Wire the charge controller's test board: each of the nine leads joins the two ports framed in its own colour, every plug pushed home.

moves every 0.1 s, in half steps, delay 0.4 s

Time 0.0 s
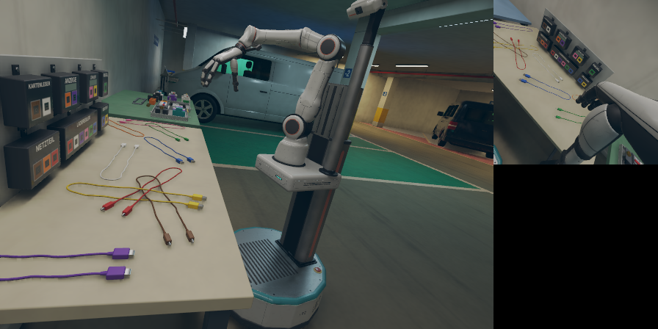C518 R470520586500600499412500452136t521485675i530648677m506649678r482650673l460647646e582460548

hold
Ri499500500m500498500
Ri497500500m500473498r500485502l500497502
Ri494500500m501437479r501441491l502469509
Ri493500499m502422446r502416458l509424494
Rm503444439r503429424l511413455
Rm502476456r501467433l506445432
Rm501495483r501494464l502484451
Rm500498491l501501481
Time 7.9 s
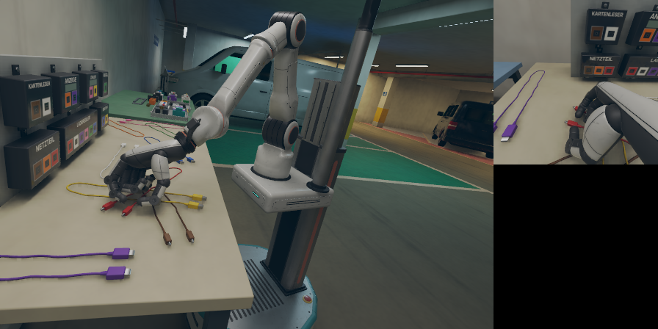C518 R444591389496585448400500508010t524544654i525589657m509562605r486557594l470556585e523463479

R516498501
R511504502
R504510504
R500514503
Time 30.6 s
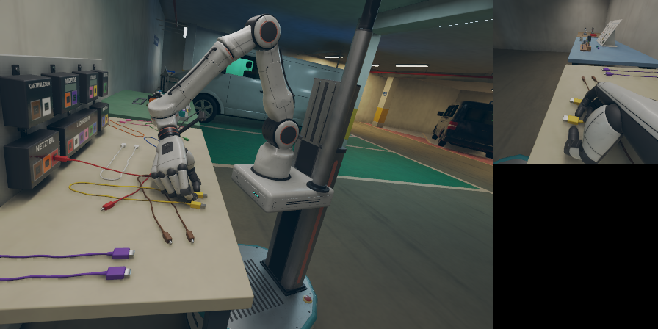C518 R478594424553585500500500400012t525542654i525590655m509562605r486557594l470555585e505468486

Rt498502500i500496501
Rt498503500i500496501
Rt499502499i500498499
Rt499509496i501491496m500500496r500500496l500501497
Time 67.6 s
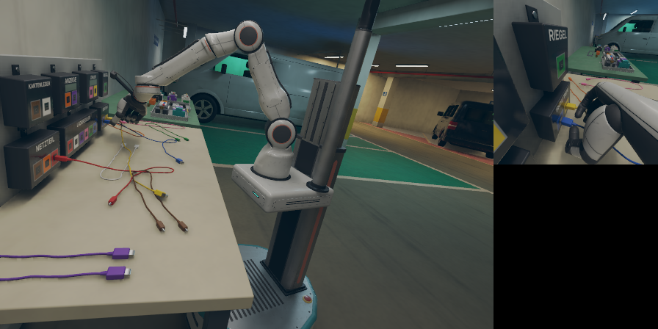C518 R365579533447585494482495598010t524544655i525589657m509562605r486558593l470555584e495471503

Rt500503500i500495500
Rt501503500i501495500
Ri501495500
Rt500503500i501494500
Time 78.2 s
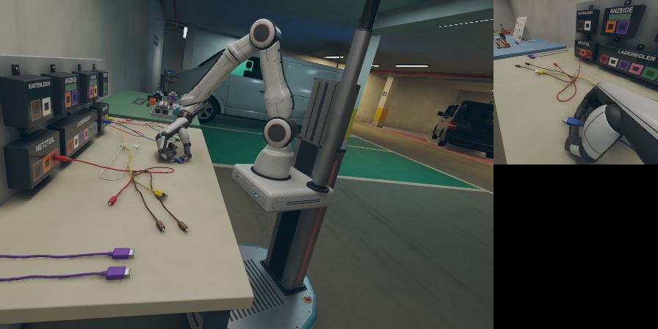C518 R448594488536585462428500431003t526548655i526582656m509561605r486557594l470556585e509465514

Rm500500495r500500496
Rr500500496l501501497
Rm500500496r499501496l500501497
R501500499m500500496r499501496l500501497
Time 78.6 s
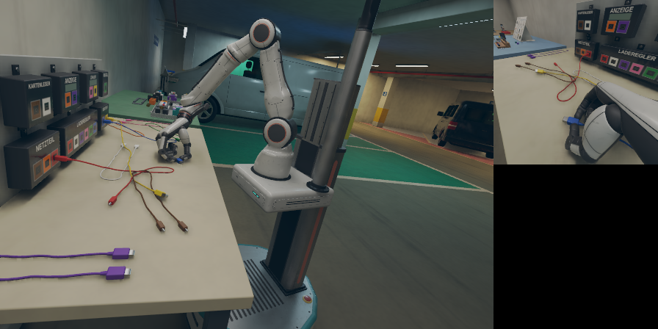C518 R448594488536585462428500431001t526549653i526581655m509561601r486557590l470556581e509465515

R501490499
R501476499m500501496r500501496l500501497
R500462500t500513494i502487493l500501497
R499458501501510501500t500508496i502491496m500501497r500501497l500501497
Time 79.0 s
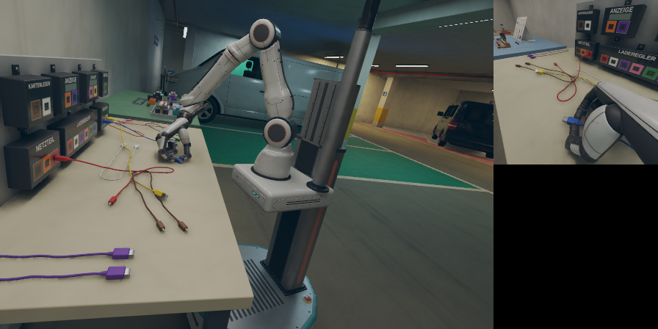C518 R448594488536585462428500431001t526549653i526581655m509561596r486557585l470557577e509465515

R496460504504530504500t499506497i501493497m500502498r500502498l500501498
R492466506506542505500t500507497i502492496
R485472508504546504500t501509496i502490495r499502499
R478476509504546504500t501511495i502488494r499502500
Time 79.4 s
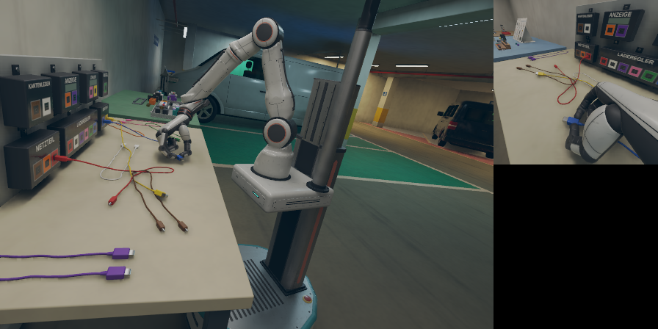C518 R448589488536585462427500432001t526550654i526582656m509562590r486558581l469559573e515463512

R472480509504546504500t501513494i502487493l500500501
R468484508503546503500t502515493i503485492
R464486510501546501500t502517492i503484491
R459488514501546501500
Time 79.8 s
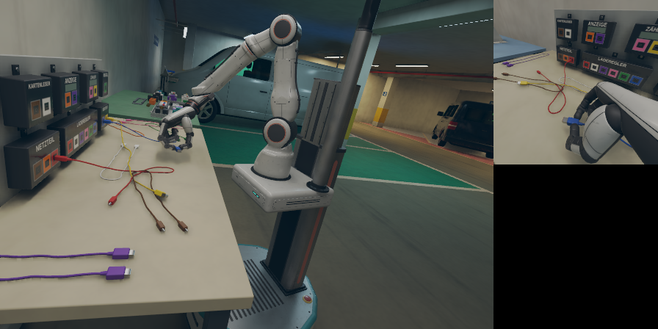C518 R445582489522587456411500454002t525549654i526582656m509564589r486560579l469560571e528459507

R457490514499546501500t502518492i504482491
R452492513499546501500
R449492513497546500500
R447494513497546500500
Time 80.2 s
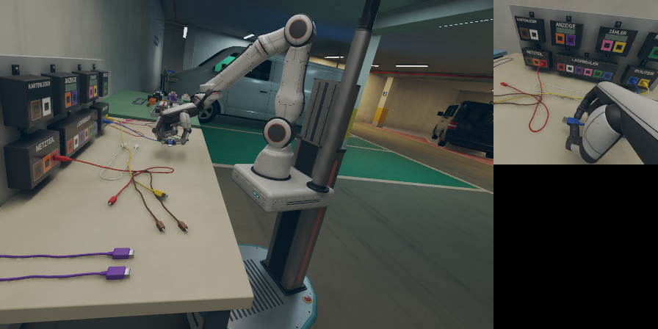C518 R437579491505588453401499488002t525549654i526581656m509564589r485561580l468560572e540458503

R442496515497548500500
R438496513500544500500t505518491i494484490
R433494513506540503500
R425494512510540501500t506519491i493483489
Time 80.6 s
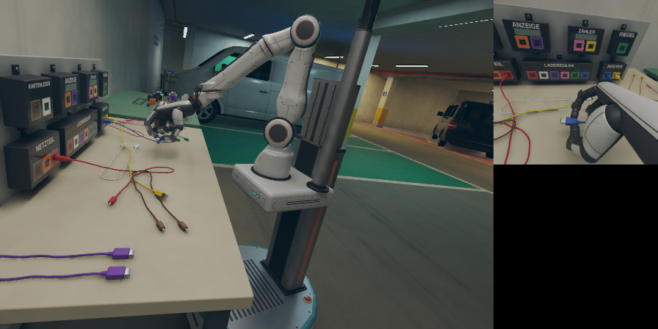C518 R426577495489587452403500523000t524550654i536580656m509564589r485561580l468560572e543458502

R424496511510540501500
R425496509507542501500
R432496508501544501500t507519491i501483490
R438500505497544503500
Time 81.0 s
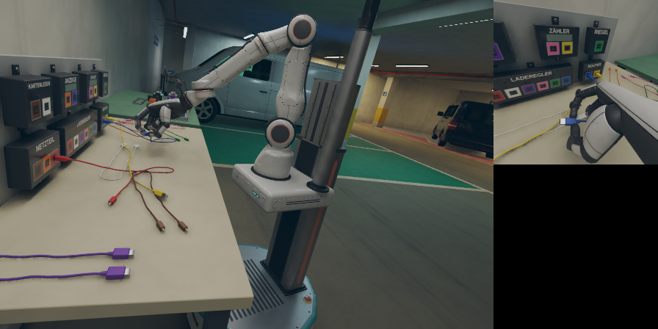C518 R409577499473587460418500557000t523550654i539578656m509564589r485562580l468560572e535459503

R439504503495546506500
R438506502495546506500
R441508499495544506500
R450508494495538506500
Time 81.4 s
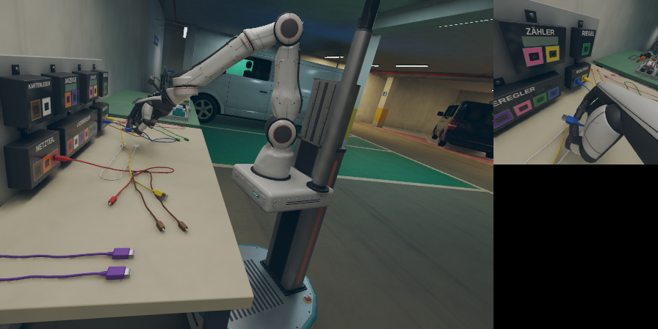C518 R394577503462588473440499580001t527550655i527581656m509564589r485562580l468560572e522461501

R464508494496528504500
R477504495497518503500
R489502498
R497500500501502501500
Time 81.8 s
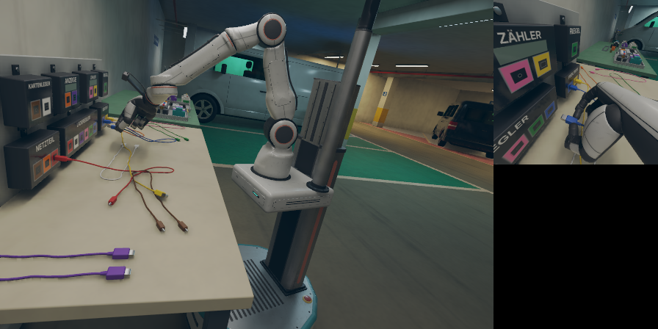C518 R380579504452586483470502595001t528550654i529581656m509564589r485562580l468560572e507466496

Rt501517492i500484491l501500500
Rt501512494i499488493m500501499r500500499l501500499
Rt500508496i500493496r500501498
Ri501494497r500500499
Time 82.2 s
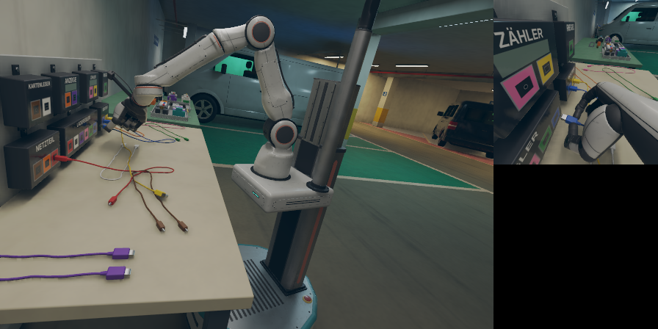C518 R375580503449585488481503598001t529550654i529581656m509564589r485562580l468560572e502468495

Ri501493497
Rt500508497m500499501l501500501
hold
hold
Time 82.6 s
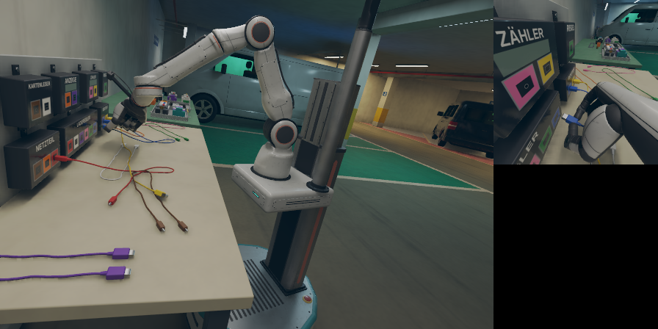C518 R375580503448585488482502598002t529550654i526581656m509565588r486562579l468560571e502468495

R497502500504494498500
R493504499511488497500
R490506499514486497500
R491506497513486498500t500510496i502490495
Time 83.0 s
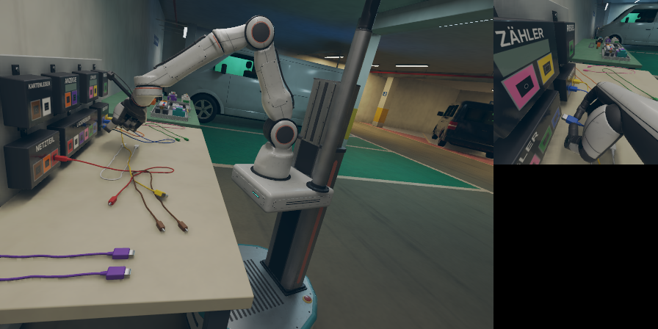C518 R375580503448585488481502598002t528550654i526581657m509564589r486561579l469560572e502468495

R491502497t500512495i502488494
R491498497501498501500t501514494i503487493
R491498497t500513494
R493498499t500508496i501492496m500501499
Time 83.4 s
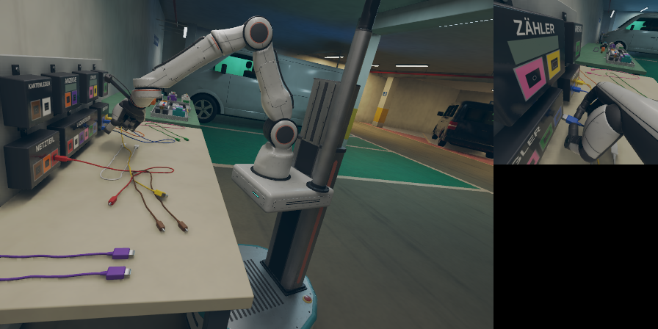C518 R374581503451587490474496597002t528550654i526581657m509564589r486561579l469560572e500469494

R493498499t500507497
R491498497t501508497i501491496
R491498497t502511496i502490495m500499501
Rt502513495i502488494
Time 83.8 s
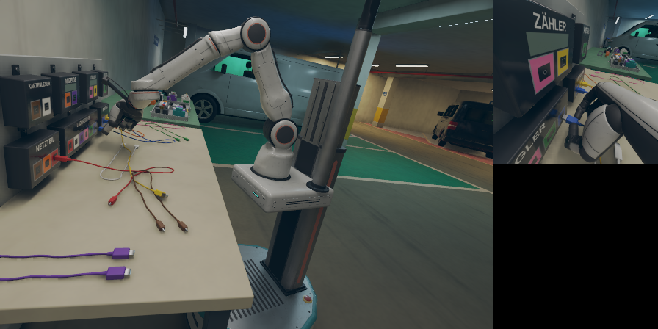C518 R372582502452587491471493595001t528550654i527581656m509564589r486561579l469560572e499470494

Rt503514494i503486493
Rt504516493i503484492
Rt504518491i503482490
Rt504518492
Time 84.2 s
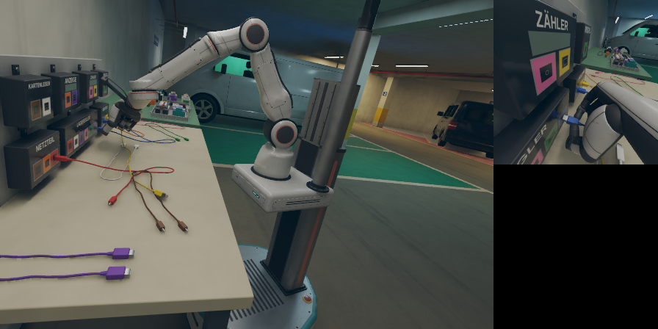C518 R371582503451587491471493595002t526550654i526581656m509565588r486561579l469560572e498470494

hold
hold
R506498500
R516498501
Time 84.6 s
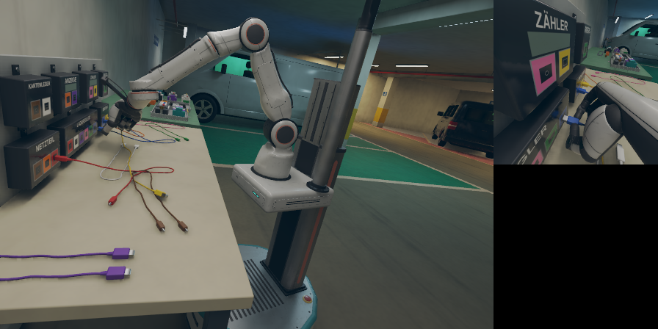C518 R371582503451587491471493595001t525550654i526581656m509564589r486561579l469560572e498470494

R514500502
Rt502514494i502486493m500501499
R503498503t502509496i502490495m500501498r500501499l500500499
Rt501507497i501492496m500501499
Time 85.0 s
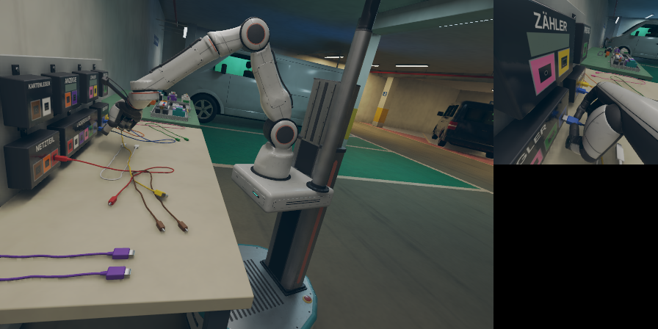C518 R372582502451587491471493595001t527550654i526581656m509564589r486561579l469560572e499469494

Rl501500500
Rm500500501l501500501
hold
Rm500499501r500499500
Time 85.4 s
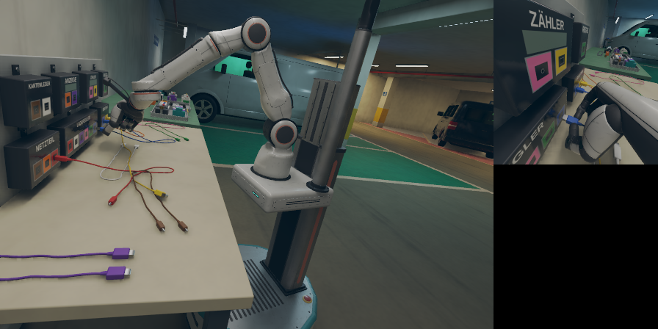C518 R373582503451587491471493595002t527550654i526581656m509565588r486562579l468560571e499469494

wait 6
R500496500496508499500
R496496499493514496500
R493496496494510497500t501509497r499500500
R493498496t501511496i502490495
R493498499t501510496
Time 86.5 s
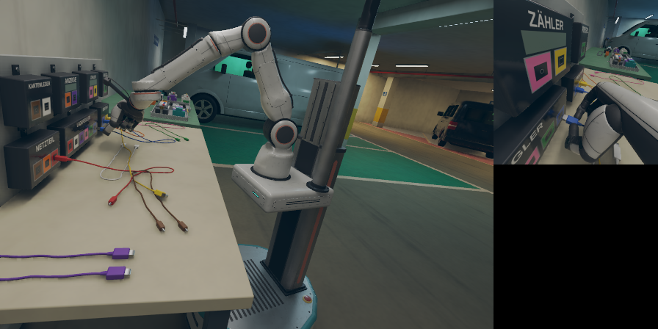C518 R373582503451587491471493595002t527549654i526581656m509564589r486561579l469560572e499469494

R493498499t500508497i501492496
R496498499
Rt501510496i502490495
Rt502512495i502488494
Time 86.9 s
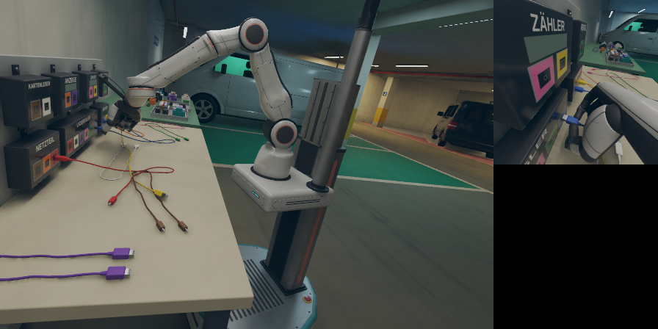C518 R371582502452587491477497597002t527550655i526581656m509564589r485561579l469560572e497470493

Rt502514494i502487493
Rt502515493i503485492
Rt503517492i504483491
Rt503518491i504483490
R499496499500500500500i502482490
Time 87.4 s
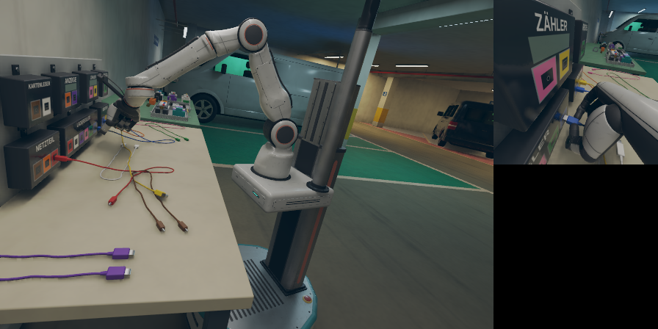C518 R370582502452587491477497597001t526550654i526581656m509564589r485561579l469560572e497471493

R497496497t502517492i499481489
hold
Ri504482490
Rt504519491i504481489
R500494497500510500500t506529484i506473482m500500501l501499501
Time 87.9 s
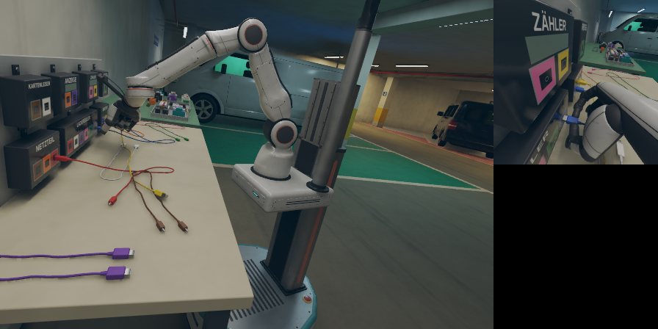C518 R370582503452587491478497597001t526551654i530581657m509564589r485561579l469560572e496471493

R498490490497518500500t505529483i503471479
R498492490497516500500t506531483i505470480
R494494495499510499500
R490496496
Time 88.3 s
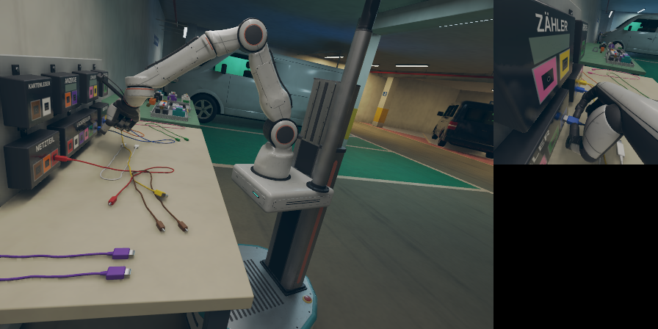C518 R370582502452587492479497598001t526551654i529581656m509564589r485561579l469560572e496471493

R489496495500502500500
R489494495
R489494495
R489496495
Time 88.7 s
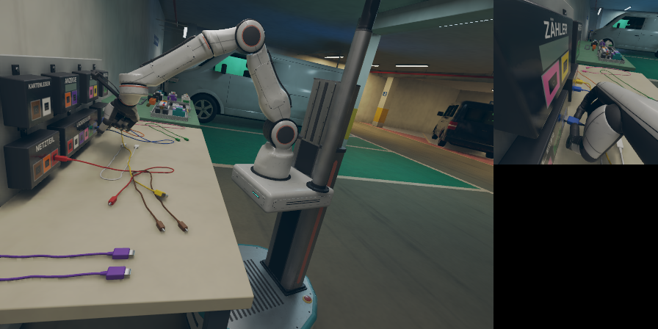C518 R370581501452588496489499599001t525551654i526581656m509564590r485561579l469559572e494473491

hold
hold
hold
hold
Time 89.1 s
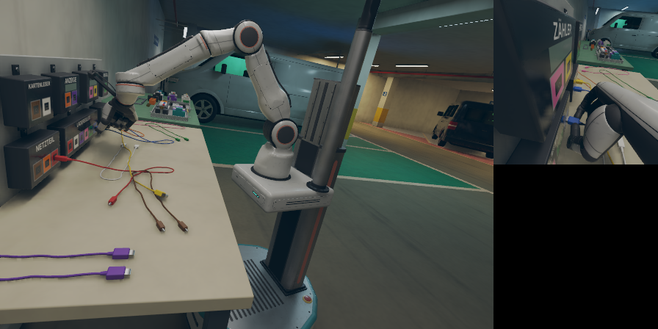C518 R369581501452588496490499600000t524552654i526582657m509564590r485561579l469559572e493474491

R490494499500488500500
R489494500500478500500
R486494498t508530483m500500499
R483494492501496501500
R478494488501502501500t506530482
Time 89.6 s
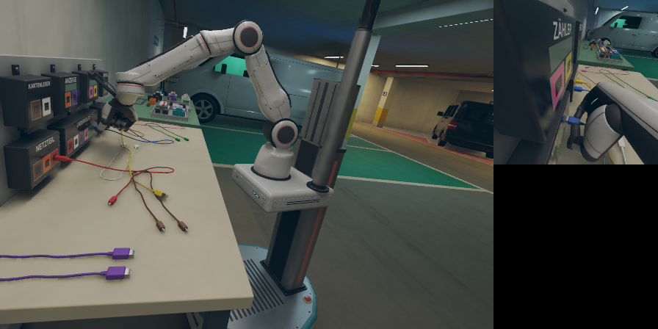C518 R369581501452588495487499599000t524552654i526582657m509564590r485561579l469559572e493473491

R477494487
R484496491500500500500
hold
hold
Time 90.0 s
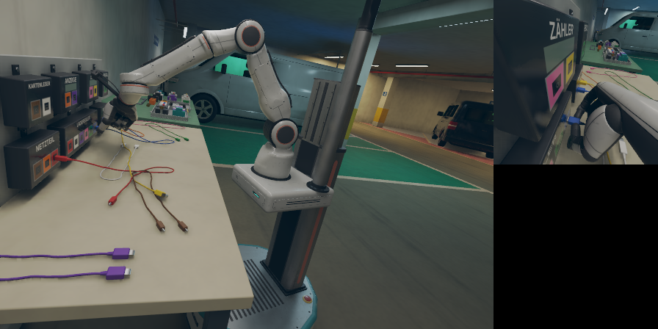C518 R367581501452588493483499599000t523552654i526582657m509564589r485561579l469559572e493473492

R494496495
R501496499t505523488i505476486
R503496497t502508496i502491496
R503494497t499500500i499500500l500500501
R508492500500496503500t500499500i500501500l500500501
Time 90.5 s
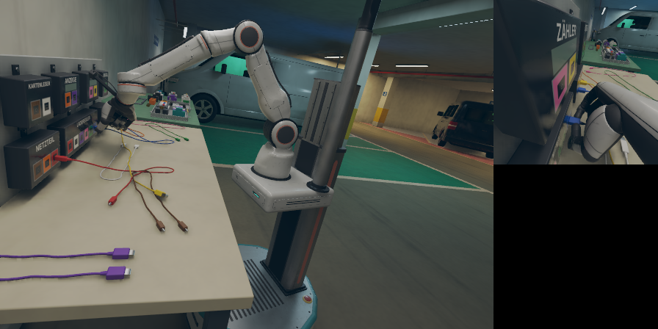C518 R367581501452588493484499599000t522552654i526582657m509564589r485561579l469559572e493473492

R517490502499494504500t500498499i500501499l501500500
R523490508497494506500t500498499i500501499l501500500
R523492508497494506500t500495500i499504499m500499503r500499502l501499501
R514498505497496503500t501496500i499505499m500499508r500500505l500500504
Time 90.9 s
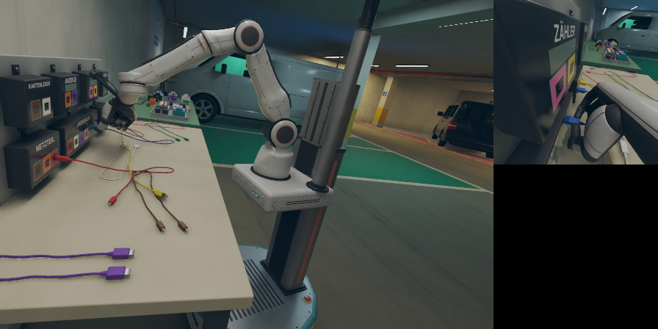C518 R367581501452588493483499599001t522551654i526583657m509564589r485561579l469559572e494473492

Rt502497501i500503500m500497511r500498505l500499505
R501498501m500498510r500497509l502496506
Rt501499501m500500508l502497505
Rm500500503r500501505l501499505
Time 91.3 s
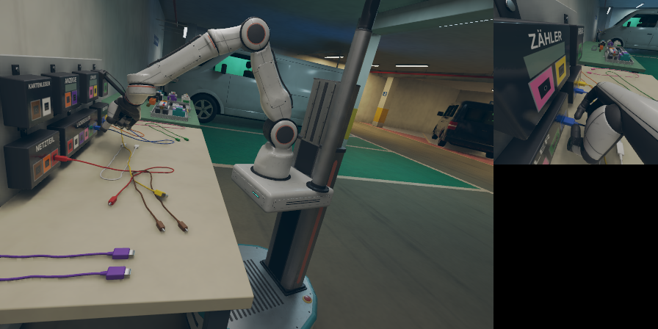C518 R371579502449585489479500598005t522548653i525586657m509564589r485561580l468559573e499469494

Rm500501503r500500503l500501504
Rr500500503l501500503
Rm500501502l501500502
R503496500r500499502
